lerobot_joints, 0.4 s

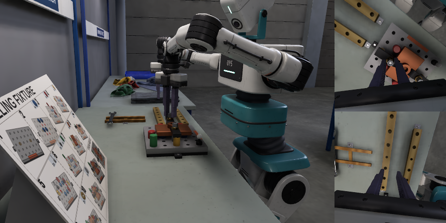R joints 97 71 -79 124 -78 103 -32, 352 -304 128, 0 0 -100, -100 7 0, 39. L joints 112 4 -100 96 -69 80 128, 368 -54 104, 0 0 -100, -64 77 0, 26. Torso joints 332. Base. Camera 575 950 372, -18 -95 -25, -98 19 2
{"right_j1.pos": 96.6, "right_j2.pos": 71.4, "right_j3.pos": -78.7, "right_j4.pos": 124.2, "right_j5.pos": -78.3, "right_j6.pos": 103.3, "right_j7.pos": -31.8, "right_grip.pos": 31, "left_j1.pos": 111.8, "left_j2.pos": 3.7, "left_j3.pos": -100.2, "left_j4.pos": 95.7, "left_j5.pos": -68.8, "left_j6.pos": 79.9, "left_j7.pos": 127.6, "left_grip.pos": 21, "t1.pos": 331.7, "forward.pos": 0.0, "left.pos": 0.0, "turn_left.pos": 0.0}

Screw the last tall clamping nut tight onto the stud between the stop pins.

{"right_j1.pos": 96.6, "right_j2.pos": 71.4, "right_j3.pos": -78.7, "right_j4.pos": 124.2, "right_j5.pos": -78.3, "right_j6.pos": 103.3, "right_j7.pos": -31.8, "right_grip.pos": 31, "left_j1.pos": 112.3, "left_j2.pos": 3.6, "left_j3.pos": -100.6, "left_j4.pos": 95.7, "left_j5.pos": -68.3, "left_j6.pos": 79.5, "left_j7.pos": 132.9, "left_grip.pos": 0, "t1.pos": 331.7, "forward.pos": -0.1, "left.pos": 0.0, "turn_left.pos": 0.0}
